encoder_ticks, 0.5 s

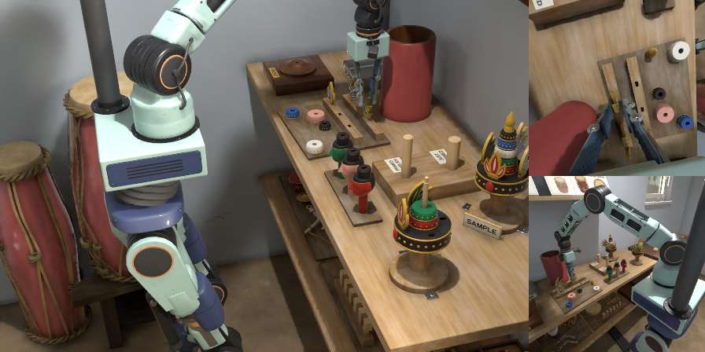R joints -32 55 -15 75 15 52 101, 586 242 95, 0 0 -100, -100 -6 0, 24. Torso joints 425. Base. Camera -64 -1462 1045, 17 82 -55, 97 -23 -4
1682,2669,1882,2900,2219,2642,3193,24,425,0,0,2048

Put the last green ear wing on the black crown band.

1681,2668,1882,2900,2219,2643,3193,0,425,0,0,2048
